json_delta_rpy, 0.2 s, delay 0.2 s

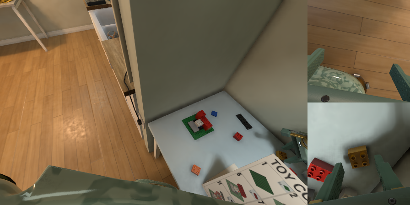R 370 -569 779, -3 -10 -99, 97 -24 0, 52. L -59 315 513, -20 30 -93, 84 55 0, 110. Base. Camera 139 12 1363, 58 10 -81, 16 -99 0

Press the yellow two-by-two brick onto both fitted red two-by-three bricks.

{"right": {"position": {"x": 0.0, "y": 0.1, "z": -6.5}}}
